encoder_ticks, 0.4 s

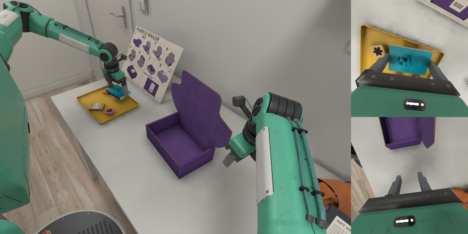R joints 88 48 -86 95 100 -82 -50, 620 -225 200, -3 27 -96, 99 10 0, 46. L joints 98 80 -120 115 77 -67 61, 469 456 64, 8 3 -100, 39 -92 0, 107. Torso joints 641. Base. Camera 294 -460 660, 37 66 -65, 88 -47 2
3044,2596,1068,3123,3191,1115,1476,46,3164,2954,687,3359,2929,1283,2748,107,641,0,0,2048

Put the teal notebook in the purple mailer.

3042,2595,1067,3121,3190,1117,1474,46,3206,2912,743,3386,2983,1203,2757,106,642,0,0,2048
